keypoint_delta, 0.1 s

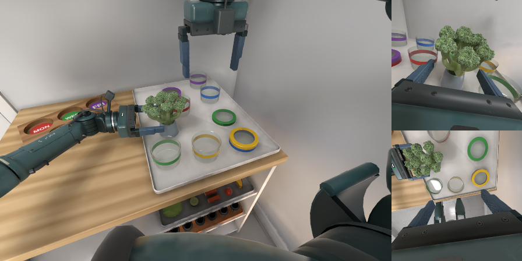R 35 156 376, -1 100 0, 93 1 36, 110. L -124 349 431, 96 11 26, 26 1 -97, 102. Base. Head -21 43. Camera 1264, 0 68 73, 100 0 0

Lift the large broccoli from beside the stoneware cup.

R500500500 L527504507500500500500500500 B500500500
